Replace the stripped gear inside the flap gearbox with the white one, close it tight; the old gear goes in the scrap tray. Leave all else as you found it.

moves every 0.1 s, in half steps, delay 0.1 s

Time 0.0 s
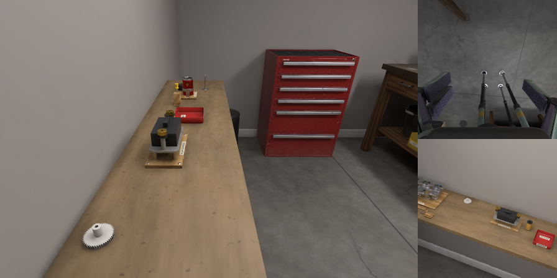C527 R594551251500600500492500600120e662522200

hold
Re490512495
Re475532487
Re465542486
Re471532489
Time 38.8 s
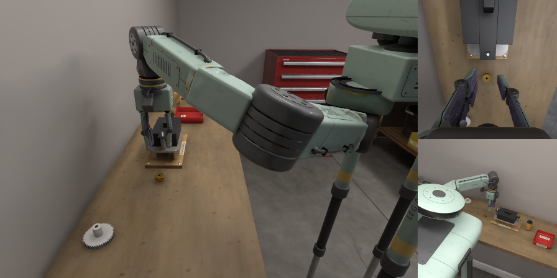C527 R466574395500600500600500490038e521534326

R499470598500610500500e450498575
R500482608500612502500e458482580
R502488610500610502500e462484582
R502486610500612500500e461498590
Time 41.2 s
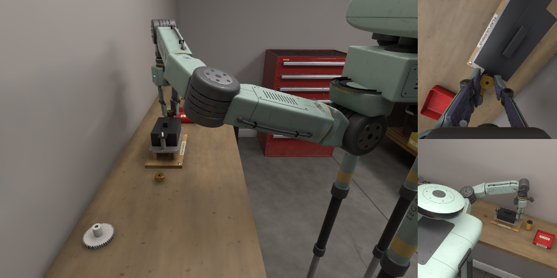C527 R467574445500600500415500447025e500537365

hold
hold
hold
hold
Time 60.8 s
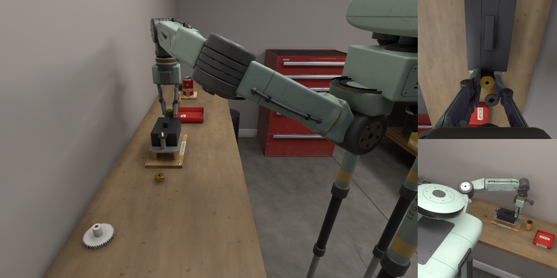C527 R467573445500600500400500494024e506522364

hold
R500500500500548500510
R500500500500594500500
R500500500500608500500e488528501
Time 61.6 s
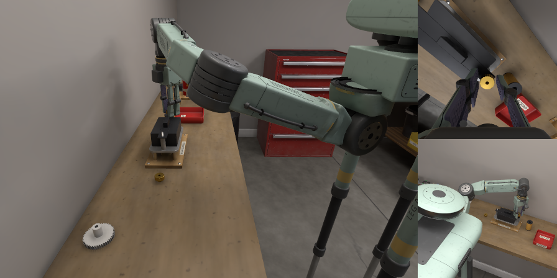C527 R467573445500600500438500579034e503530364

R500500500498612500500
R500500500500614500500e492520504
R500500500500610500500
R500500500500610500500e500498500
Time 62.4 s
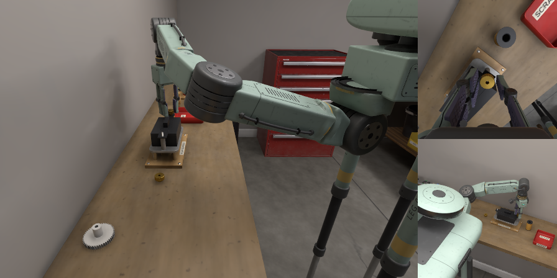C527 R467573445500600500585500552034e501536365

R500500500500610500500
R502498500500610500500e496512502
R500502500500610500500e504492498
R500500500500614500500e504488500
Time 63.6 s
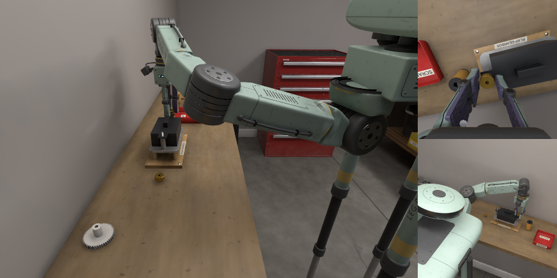C527 R466573445500600500474500404027e501536365

R500498500500408500500e508480496
R500498500500392500500
R500500500500388500500e510476495
R500498500500386502504
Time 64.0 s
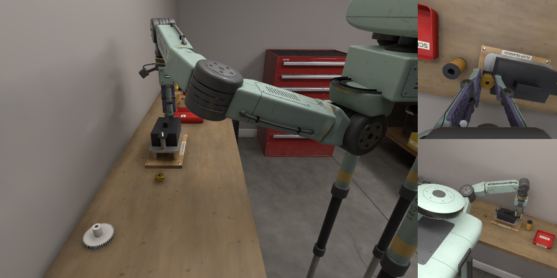C527 R467573445500600500529500404024e502533365

R500498500500388502500e510476495
R500498500500392500500e510474499
R500498500500392500500
R498498500500388500500e510476499
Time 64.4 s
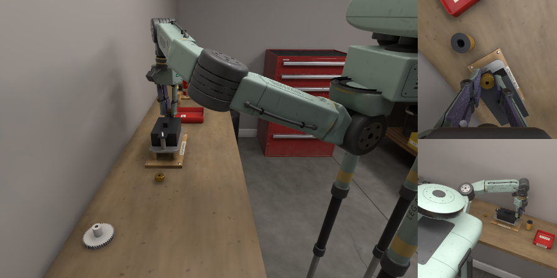C527 R467573445500600500591500459024e504528364

R498500500500390500500e502494500
R498498500500388500500
R498498500500390500500e500500500
R498498500500390502500
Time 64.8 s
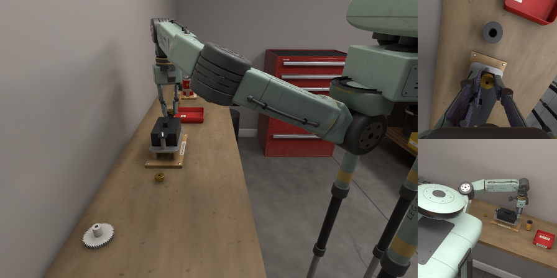C527 R467573445500600500591500541024e505526364

R498498500500388500500
R498498500500390500500e498506500
R498500500500390500500
R498500500500390500500e500502500
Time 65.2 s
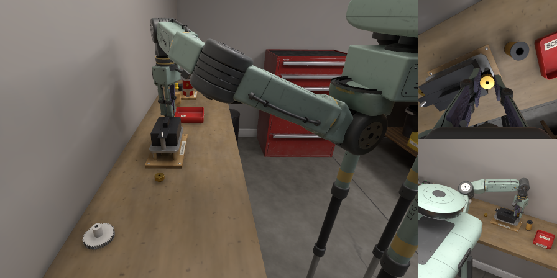C527 R467573445500600500520500598024e505526364

R498498500498390502500e500502500
R498498498500388500500
R500498498500388500500e498502500
R500498498500388500500
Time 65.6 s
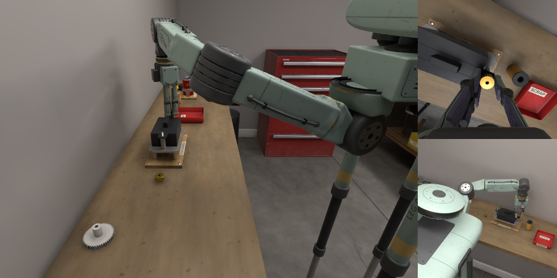C527 R467573445500600500450500587024e505525364

R500496500500390500500
R500494500500388500500
R500494500500398500500e512472505
R500496500500434500500
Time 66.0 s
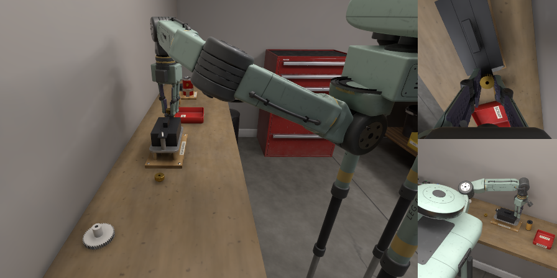C527 R467572445500600500402500521024e506523364

hold
hold
hold
R500486500500508500500
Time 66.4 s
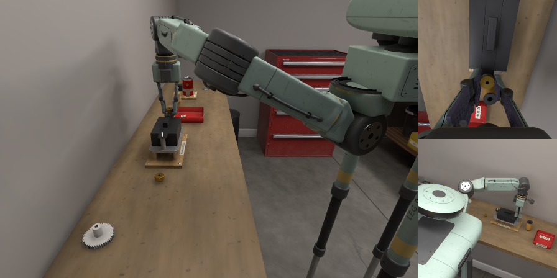C527 R467571445500600500400500492024e507521364

R502472502500520500500
R517472511500544500500
R535488522500566500500e496504508
R554518531498582500500e490516507
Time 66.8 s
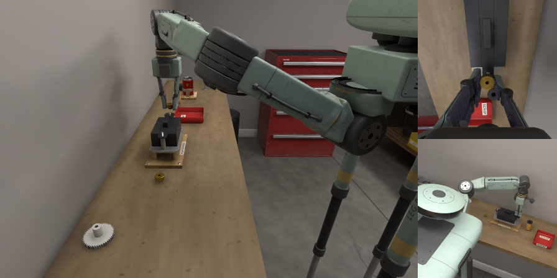C527 R468567446500600500400500510024e507520365

R566546539500590500500e482532509
R566564541500592498500e479542511
R564568541500592498500e477546515
R562568539500590500500e479546519
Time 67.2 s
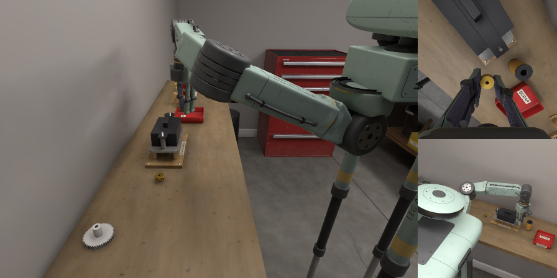C527 R481575453500600500428500569024e504526367

R560568535500588500500e481546521
R537558522500572498500e485542513
R517548511502554498500e488536505
R506532504502530500500
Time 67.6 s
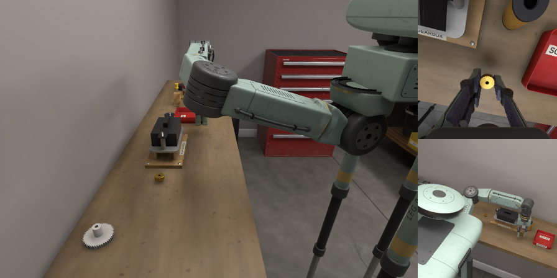C527 R493591461500600500488500599024e499538371

R502510500500508500500
hold
hold
R498506500
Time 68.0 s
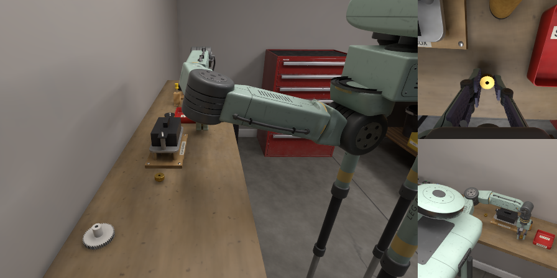C527 R494594461500600500496500600024e499539371

R500514500
R500520500
R500518500
R500510500
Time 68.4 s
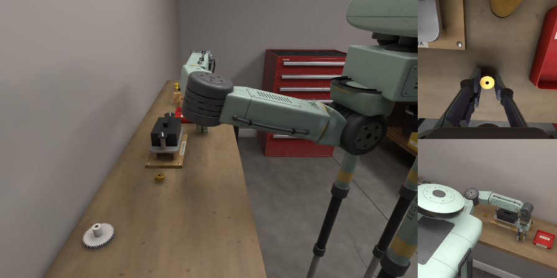C527 R494596461500600500496500600024e498540371

hold
hold
R500502500500500500514
hold
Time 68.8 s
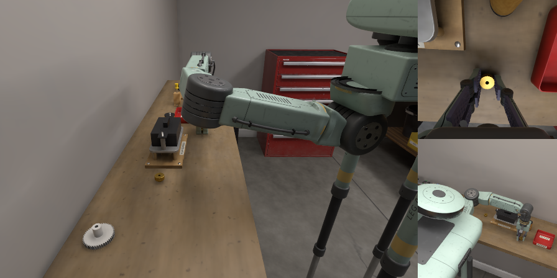C527 R494598461500600500496500600024e498541371

hold
hold
hold
hold
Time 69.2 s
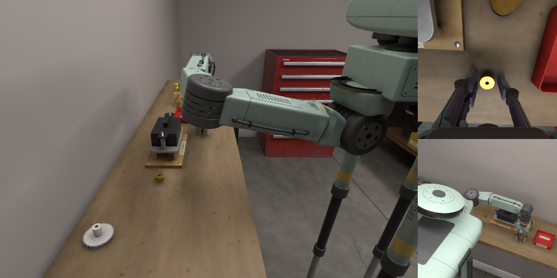C527 R494598461500600500496500600038e498541371

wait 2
R500474500500506500500
R498446498500516500491
R489430487500536500500
R481426473500556500500e509476482
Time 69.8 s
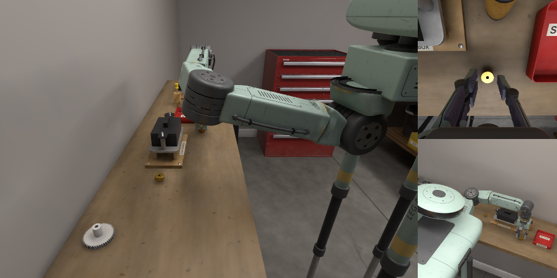C527 R493590461500600500505500600035e499539371

R470424460500568500500e511478473
R461426450500572500500e510486469
R455434440500574500500e514484461
R451444436500574500500e520472457
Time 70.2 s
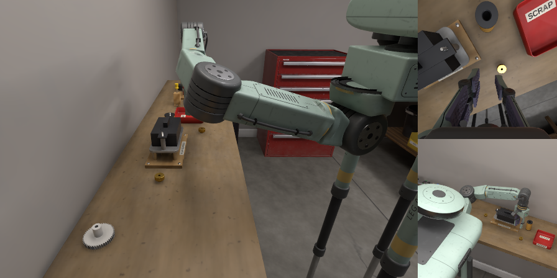C527 R486574451500600501554499584029e501535366

R448456431498574500500e516486459
R444470425498572502500e516492457
R440478419500574500500e520488455
R442482423500574500500e514498461
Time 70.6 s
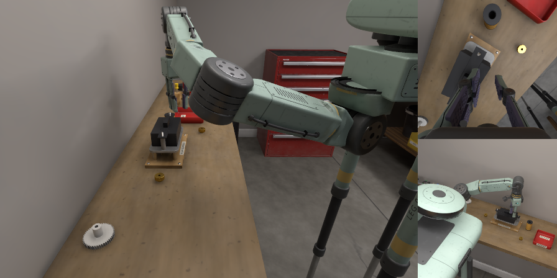C527 R474565435500600500590500543029e505532356

R461504448498564502500e507508474
R479526473498550502500e509500480
R491522490500528500500e507494490
R498506498500510500500
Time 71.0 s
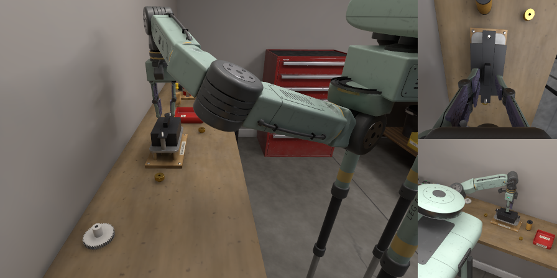C527 R467567425500600500600500502029e507532349

hold
hold
R502514502
R502526500
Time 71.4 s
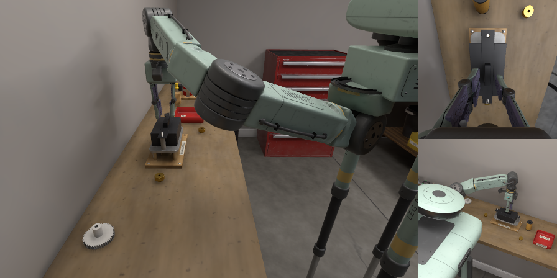C527 R467567425500600500600500500029e508531349

R500532500
R498528500
R500518500
hold
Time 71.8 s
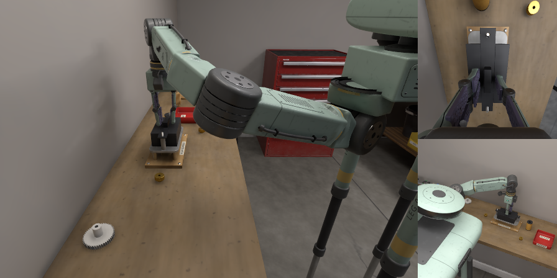C527 R467573425500600500600500500029e507535348

hold
R500498500500502500478
hold
R500500500500500500500
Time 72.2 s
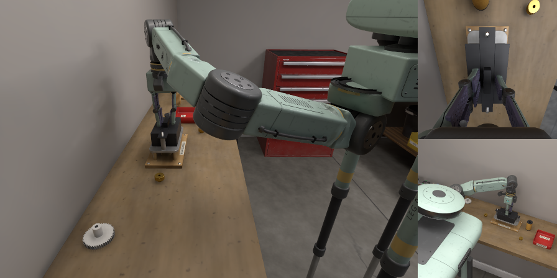C527 R467573425500600500600500499026e507535347

hold
hold
hold
hold
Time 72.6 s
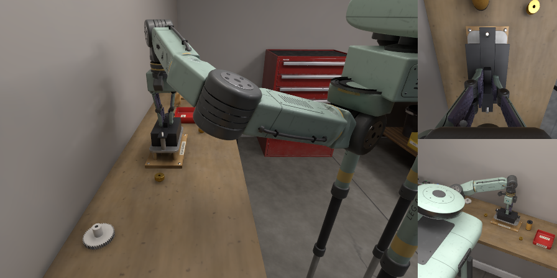C527 R467573425500600500600500499014e507535347

hold
hold
hold
R500480500
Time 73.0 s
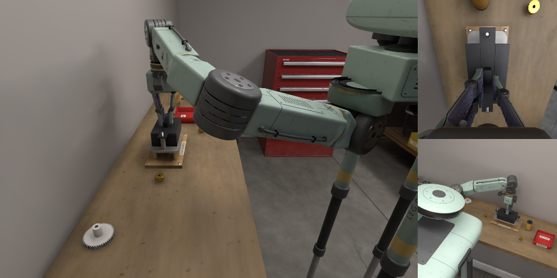C527 R467573425500600500600500499013e507535347

R500462500e504476508
R500452500e507470510
R502450500
R516444501
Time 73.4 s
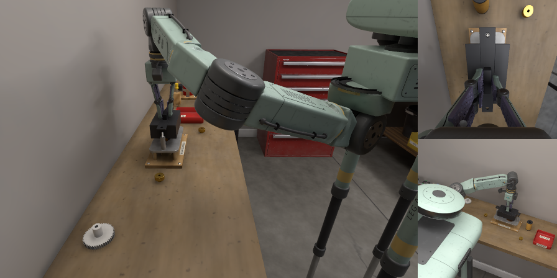C527 R467565425500600500600500499013e508531349

R534440500
R562470501e517478483
R582508500e518494467
R582544498e514512461
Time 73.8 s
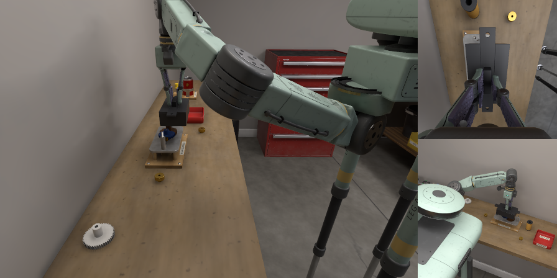C527 R477557425499600500600501499013e510526348

R574566498e508526464
R566576499e502534470
R560578501e501532474
R544574500e499530482
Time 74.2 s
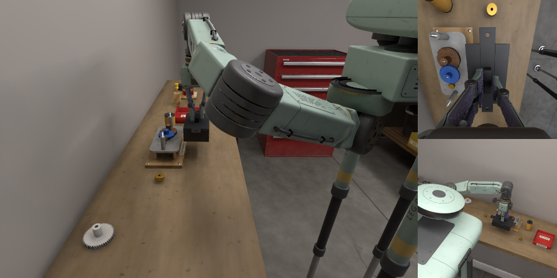C527 R493572425499600500600501499013e512530340

R526564499e499524488
R512538499e500516492
R504510500
hold
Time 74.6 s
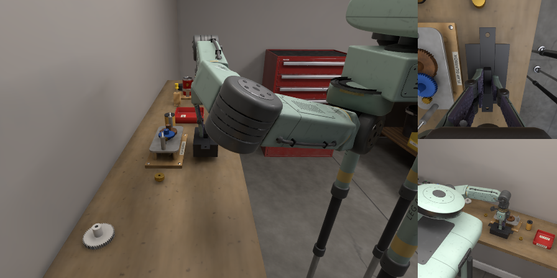C527 R498583425500600500600500499013e512535337

hold
R498506500
R498514500
R500520502
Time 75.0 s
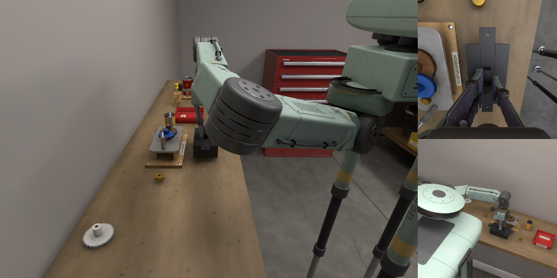C527 R497584425500600500600500499013e512536337

R502518502
R500510500
hold
hold
hold
